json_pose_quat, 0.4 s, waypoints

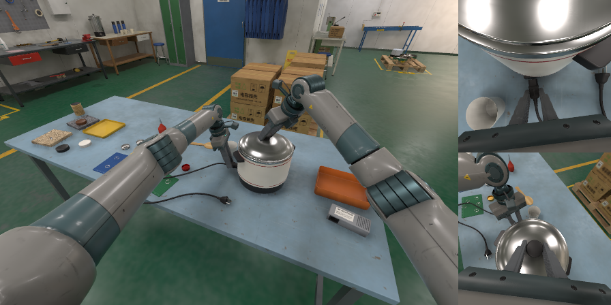R 807 66 226, 34 39 -86, 76 -65 0, 41. L 820 216 36, 1 -29 -96, -100 -7 1, 24. Camera 136 24 640, 77 22 -60, 28 -96 0
{"right": {"position": [0.807, 0.066, 0.226], "rotation": [0.112, -0.875, -0.403, -0.243], "gripper": 0.041}, "left": {"position": [0.820, 0.216, 0.036], "rotation": [0.105, 0.724, -0.674, 0.104], "gripper": 0.024}}

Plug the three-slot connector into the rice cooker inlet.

{"right": {"position": [0.809, 0.067, 0.209], "rotation": [0.109, -0.878, -0.403, -0.234], "gripper": 0.031}, "left": {"position": [0.821, 0.208, 0.035], "rotation": [0.103, 0.726, -0.672, 0.107], "gripper": 0.000}}
